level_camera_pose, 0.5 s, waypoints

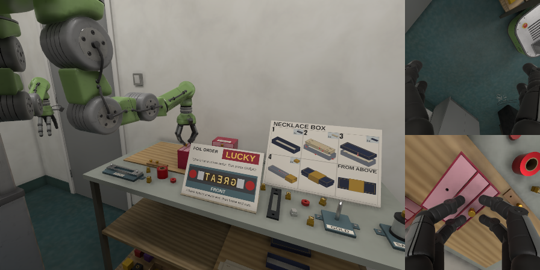R -79 312 944, 0 100 0, -93 0 -36, 21, tips 18 -19 147, 18 18 147, -18 18 147, -18 -19 147. L -873 301 1067, 1 100 0, 43 0 -90, 126, tips 18 84 140, 18 -84 141, -18 -84 141, -18 84 141. Base. Camera 456, 0 28 96, 100 -1 0
R480578486500600500407500464021t500500500i500500500m500500500r500500500 L282575517501600500543500410126t500500500i500500500m500500500r500500500 B500500500

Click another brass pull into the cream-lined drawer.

R459583483500600500407500464024t500499500i500502500m500502500r500498500 L282575517500600500543500410126m500499499r500500499
